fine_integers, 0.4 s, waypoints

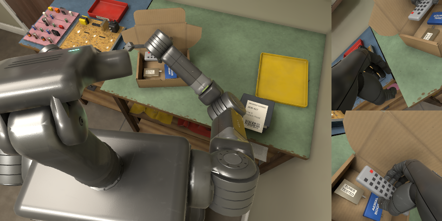R 534 7 898, 3 0 -100, 99 12 3, 37, tips 15 26 124, 21 79 126, 4 77 126, -13 77 122, -28 76 109. L 451 244 908, 7 -2 -100, -94 34 -7, 30, tips 15 -24 124, 21 -69 125, 4 -69 125, -12 -70 122, -28 -72 110. Base. Camera -46 -140 1621, 42 12 -90, 12 -99 -7
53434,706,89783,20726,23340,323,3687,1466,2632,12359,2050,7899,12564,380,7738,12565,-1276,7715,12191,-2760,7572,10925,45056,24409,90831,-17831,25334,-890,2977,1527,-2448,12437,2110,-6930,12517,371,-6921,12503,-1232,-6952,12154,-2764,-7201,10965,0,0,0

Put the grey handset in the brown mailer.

53463,773,84607,20732,23332,324,2149,1370,4476,11832,2053,7340,12522,461,6543,12216,-1251,7567,12148,-2756,7568,10927,45057,24488,90806,-17839,25332,-889,2979,1538,-2441,12439,2110,-6924,12515,369,-6947,12527,-1230,-6957,12150,-2754,-7198,10967,6,11,2
